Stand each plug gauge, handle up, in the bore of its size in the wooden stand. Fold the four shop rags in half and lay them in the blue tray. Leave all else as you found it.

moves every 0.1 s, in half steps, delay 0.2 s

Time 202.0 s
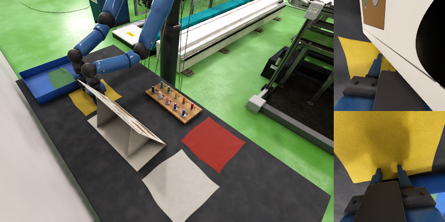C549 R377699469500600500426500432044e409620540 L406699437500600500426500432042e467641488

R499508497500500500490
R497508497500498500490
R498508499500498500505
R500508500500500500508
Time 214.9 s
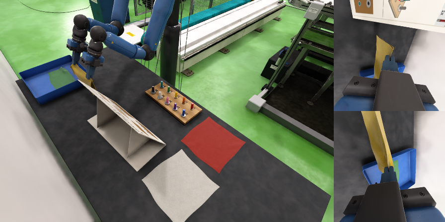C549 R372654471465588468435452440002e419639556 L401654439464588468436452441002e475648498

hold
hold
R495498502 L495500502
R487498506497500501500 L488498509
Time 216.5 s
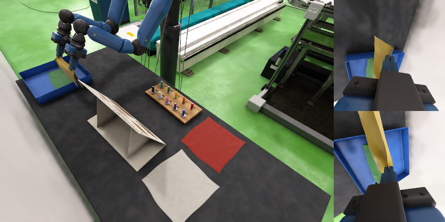C549 R342653488461585463438447442002e409640565 L371653457461584463439446442002e461642503

R437500522497500503500 L436500524496500505500
R434502512497500503500 L435502515496500505500
R433504504496500505500 L433504504496500505500
R431506497495500507500 L431506497496502505500
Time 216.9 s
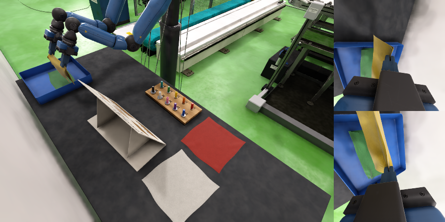C549 R327653494459582461440443443002e403639568 L357653463459583461440444443002e453638505

R430506494495500507500 L431506492496502505500
R431506492496500505500 L431506490496500505500
R437512492496500505500 L438512490495500507500
R444520491494500504500 L446520491495500507500
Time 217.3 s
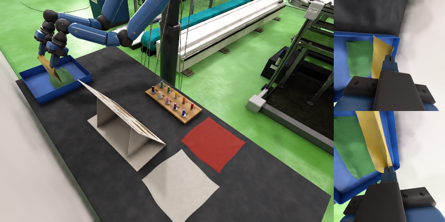C549 R312655493456580458442440445002e396635567 L341655462457580458442440445002e443630505

R458530491494502504500 L458530491496500505500
R474536491496502505500 L471536492496500505500
R486536493498500506500 L484536492
R491530495 L492530493497502503500
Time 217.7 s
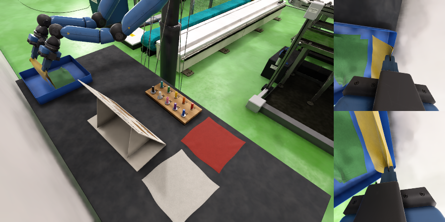C549 R301659491454577456443437447002e389630566 L331659460455578456444437446002e435621504

R497522497497500501500 L498522495
R499512497497500501500 L499514497499500502500
hold
hold
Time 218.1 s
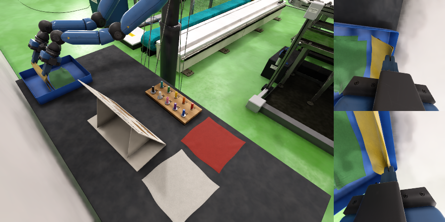C549 R298667490453575455445434448002e389629566 L328667459453576455445435448002e434619503

L502500501
hold
hold
hold
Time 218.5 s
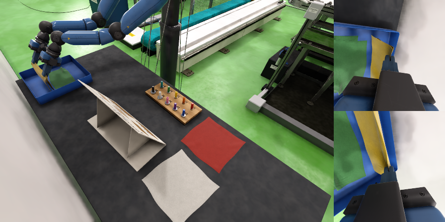C549 R298667490452575454445434448002e389629566 L328667459453576455445434448002e434619503

R503502503 L503502503
R507508509 L508506507
R516514514501500498500 L514512514501500498500
R522518521503500499500 L521516518
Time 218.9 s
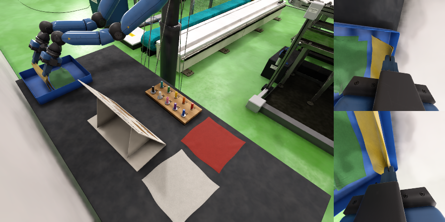C549 R299668490452575455445434448002e389630566 L329668459453576455445434448002e434620504

R524520523503500499500 L524520521503500499500
R524522523503500497500 L524522521503500497500
R524522521503500497500 L522522521
R524524521503500497500 L522524521503500497500
